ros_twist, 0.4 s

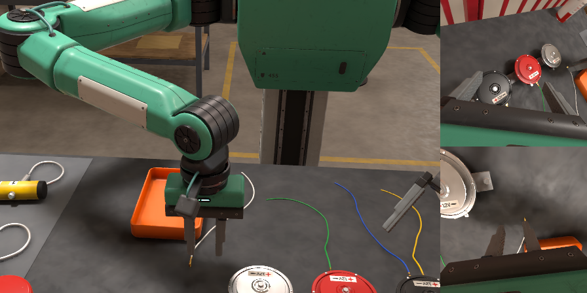R 587 -185 895, 0 -1 -100, 3 -100 1, 32. L 661 115 971, 38 -60 -71, -63 -72 28, 110. Camera 1136 -127 1399, -86 -6 -51, -7 100 1

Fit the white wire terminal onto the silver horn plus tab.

right_twist: {linear: {x: -0.002, y: -0.003, z: -0.013}, angular: {x: 0.00, y: 0.00, z: 0.00}}
right_gripper: {position: 0.032}
left_twist: {linear: {x: -0.001, y: -0.001, z: 0.001}, angular: {x: 0.00, y: 0.00, z: 0.00}}
left_gripper: {position: 0.110}
